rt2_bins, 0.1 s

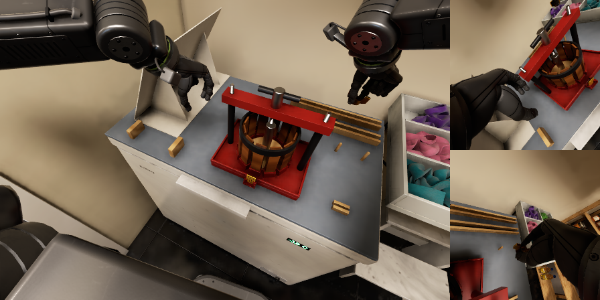R 569 -152 254, 1 2 -100, 66 -75 0, 6, tips 13 27 104, 13 53 105, 6 38 53, -9 35 47, -18 35 43. L 455 190 253, 1 0 -100, -91 42 -1, 39, tips 13 -13 105, 20 -64 105, 5 -65 105, -9 -34 55, -18 -33 50. Base. Head 17 52. Camera 125 23 546, 58 18 -79, 29 -96 0

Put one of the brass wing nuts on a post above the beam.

0 116 137 131 127 128 127 255 128 128 128 128 128 128 128 128 128 128 128 128 128 128 128 128 128 128 128 128 128 131 128 128 128 128 128 128 128 128 128 128 128 128 128 128 128 128 128 128 128 128
